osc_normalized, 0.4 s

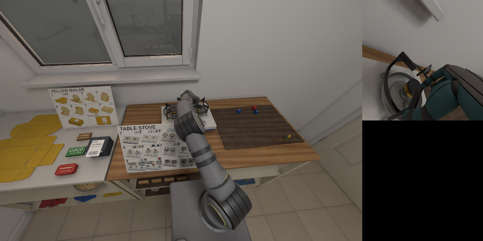R 669 -19 157, 10 -10 -99, 73 -67 14, 31, tips 15 8 105, 14 64 105, 5 38 53. Base. Head -6 49. Camera 19 152 754, 66 -7 -75, -10 -100 0

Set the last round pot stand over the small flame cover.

[0.001, 0.001, -0.055, 0.000, 0.000, 0.000, 0.62, 0.000, 0.000, 0.000, 0.000, 0.000, 0.000, 0.000, 0.000, 0.000, 0.000, 0.000, 0.000, 0.000, 0.000]
